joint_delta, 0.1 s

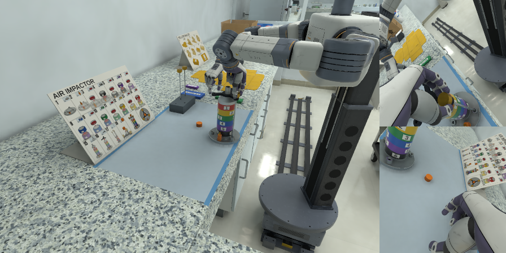R joints 76 48 -88 107 70 -48 15, 539 -109 114, 0 0 -100, 66 75 0, 37, tips 15 11 125, 15 82 125, 6 44 74, -10 40 66, -21 39 60. L joints 99 57 -98 97 131 -82 -80, 468 229 228, 1 1 -100, 45 89 1, 20, tips 16 -30 124, 24 -64 125, 6 -65 125, -10 -42 56, -22 -42 50. Torso joints 698. Base. Camera 594 1094 567, 6 -87 -49, -100 -6 0

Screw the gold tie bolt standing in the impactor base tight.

R500501500499502501498499t500500500i500500500m500500500r500500500l499500500 L504411482426514355280485t499483495i499506498m500509497r500500500l500500500 B500500500
